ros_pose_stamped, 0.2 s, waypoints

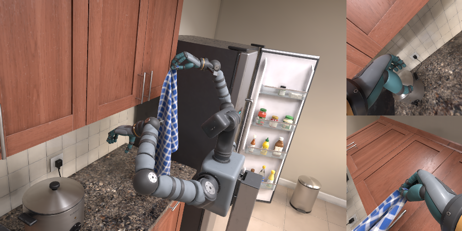R 409 -146 1667, 73 43 -54, 29 52 81, 0, tips 15 43 124, 22 50 126, 5 48 126, -13 47 121, -27 49 109. L 471 159 1334, 30 1 -95, -95 10 -30, 63, tips 15 -8 124, 21 -85 126, 4 -86 125, -13 -86 122, -28 -88 109. Camera -118 1004 1886, 37 -86 -35, -89 -43 14
right_pose: {position: {x: 0.4092, y: -0.1458, z: 1.6668}, orientation: {x: 0.316, y: 0.817, z: 0.376, w: 0.300}}
right_gripper: {position: 0.0000}
right_thumb: {thumb_x: 0.0153, thumb_y: 0.0430, thumb_z: 0.1239}
right_index: {index_x: 0.0224, index_y: 0.0500, index_z: 0.1256}
right_middle: {middle_x: 0.0047, middle_y: 0.0476, middle_z: 0.1255}
right_ring: {ring_x: -0.0125, ring_y: 0.0471, ring_z: 0.1212}
right_little: {little_x: -0.0270, little_y: 0.0493, little_z: 0.1095}
left_pose: {position: {x: 0.4714, y: 0.1590, z: 1.3335}, orientation: {x: -0.663, y: 0.733, z: -0.098, w: 0.117}}
left_gripper: {position: 0.0626}
left_thumb: {thumb_x: 0.0151, thumb_y: -0.0080, thumb_z: 0.1244}
left_index: {index_x: 0.0209, index_y: -0.0853, index_z: 0.1258}
left_middle: {middle_x: 0.0041, middle_y: -0.0859, middle_z: 0.1253}
left_ring: {ring_x: -0.0129, ring_y: -0.0857, ring_z: 0.1219}
left_little: {little_x: -0.0280, little_y: -0.0883, little_z: 0.1090}

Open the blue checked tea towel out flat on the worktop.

right_pose: {position: {x: 0.4074, y: -0.1401, z: 1.6979}, orientation: {x: 0.353, y: 0.797, z: 0.385, w: 0.304}}
right_thumb: {thumb_x: 0.0213, thumb_y: 0.0812, thumb_z: 0.1008}
right_index: {index_x: 0.0178, index_y: 0.0265, index_z: 0.1137}
right_middle: {middle_x: 0.0050, middle_y: 0.0353, middle_z: 0.1182}
right_ring: {ring_x: -0.0125, ring_y: 0.0478, ring_z: 0.1211}
right_little: {little_x: -0.0279, little_y: 0.0499, little_z: 0.1094}
left_pose: {position: {x: 0.4736, y: 0.1591, z: 1.3195}, orientation: {x: -0.607, y: 0.773, z: -0.105, w: 0.149}}
left_gripper: {position: 0.0624}
left_thumb: {thumb_x: 0.0153, thumb_y: -0.0075, thumb_z: 0.1246}
left_index: {index_x: 0.0209, index_y: -0.0855, index_z: 0.1258}
left_middle: {middle_x: 0.0041, middle_y: -0.0860, middle_z: 0.1252}
left_ring: {ring_x: -0.0134, ring_y: -0.0866, ring_z: 0.1224}
left_little: {little_x: -0.0279, little_y: -0.0884, little_z: 0.1090}
